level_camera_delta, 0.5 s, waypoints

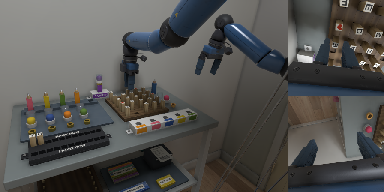R 310 227 907, -13 98 12, -87 -6 -50, 94. L -55 329 930, -1 100 1, 51 2 -86, 30. Base. Camera 1255, 2 38 93, 100 -6 0

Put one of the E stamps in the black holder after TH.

R500500500 L500527500500500500500 B500500500
